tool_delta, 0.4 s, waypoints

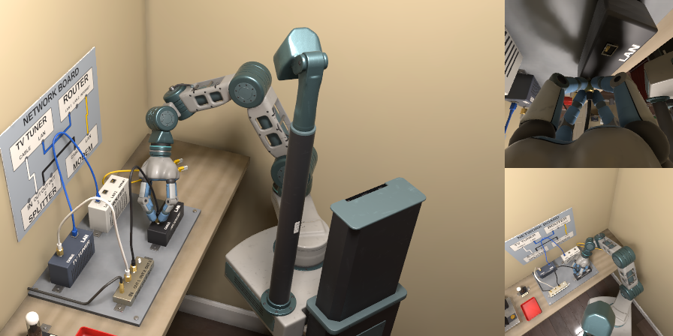R -169 1222 1365, 1 81 -58, 72 -41 -56, 14, tips 0 -16 158, 19 0 158, 0 16 158, -16 0 157. Base. Camera 1312, 4 61 79, 100 -7 0

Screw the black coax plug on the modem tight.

R501504500540460579487t500517491i474500485m500476486r521500487 B500500500
